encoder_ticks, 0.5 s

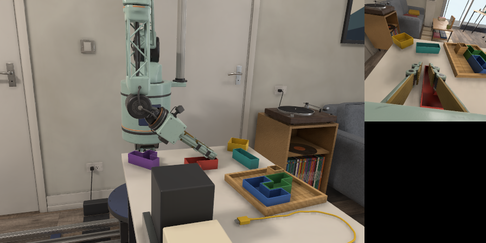R joints 11 59 119 -102 -54 2, 659 147 54, 1 81 -59, 100 -1 0, 24. Torso joints 163. Camera 1596 -238 455, -93 27 -26, 27 96 3
2177,2725,3403,889,1432,2069,24,163

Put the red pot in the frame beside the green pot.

2177,2725,3403,888,1432,2069,0,163
